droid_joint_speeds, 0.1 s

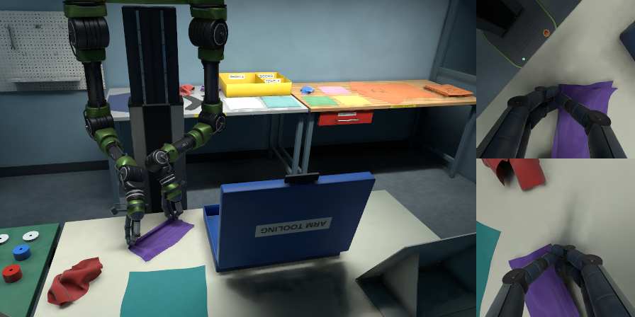R joints -24 -11 93 -27 -32 -165, 480 -114 26, 28 -17 -95, -92 -34 -21, 0, tips 0 -6 145, 12 2 146, -12 3 147. L joints -47 -9 95 -40 -85 -89, 352 35 23, 0 0 -100, 76 65 0, 0, tips 0 8 145, 12 -4 146, -12 -1 146. Torso joints 743. Base. Camera 1541 12 864, -87 21 -44, 22 98 3

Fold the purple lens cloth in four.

[0.00, 0.00, 0.00, 0.00, 0.00, 0.00, 1.00, 0.000, -0.150, 0.080, 0.000, 0.140, 0.060, 0.000, 0.150, 0.070, 0.00, 0.00, 0.00, 0.00, 0.00, 0.00, 1.00, 0.000, 0.140, 0.090, 0.000, -0.140, 0.060, 0.000, -0.140, 0.070, 0.000, 0.000, 0.000, 0.00]
